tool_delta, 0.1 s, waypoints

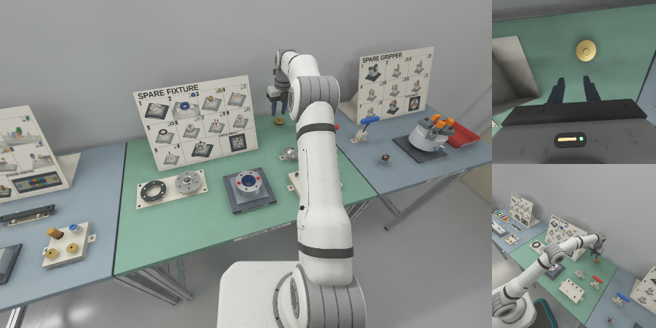R 145 541 767, -1 100 -2, 96 1 29, 36. Camera 1489, 0 76 65, 100 0 0

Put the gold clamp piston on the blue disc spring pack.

R537530531499500500500
